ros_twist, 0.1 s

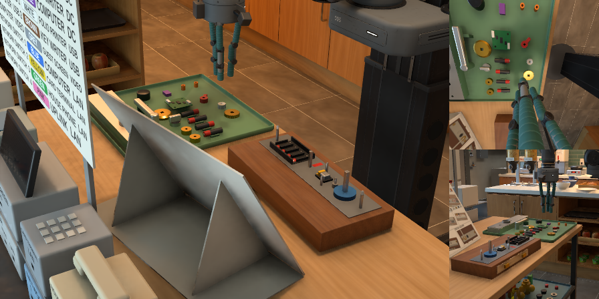R 472 -70 946, 1 0 -100, -70 -72 0, 25. Camera 1228 1229 1567, -44 -75 -49, -86 50 1

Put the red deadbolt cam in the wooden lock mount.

twist: {linear: {x: -0.001, y: -0.219, z: -0.068}, angular: {x: -0.01, y: -0.02, z: 0.11}}
gripper: {position: 0.025}
